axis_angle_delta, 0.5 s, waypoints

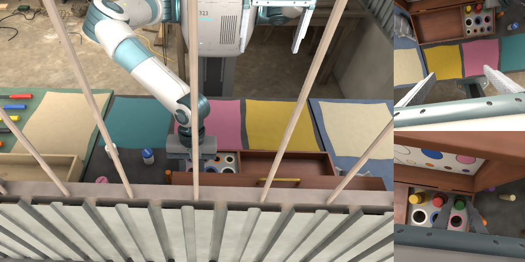R 752 -78 71, 21 0 -98, 0 -100 0, 36. L 510 120 374, 0 0 -100, 0 -100 0, 128. Base. Camera 1144 -45 784, -64 -3 -77, -3 100 -1

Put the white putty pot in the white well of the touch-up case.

right position: 0.0 -0.1 1.4; rotation: 0.44 -0.73 0.52 0.2
left position: -0.1 0.0 0.0; rotation: 0.25 -0.97 -0.08 0.1
base: 0.0 0.0 0.0
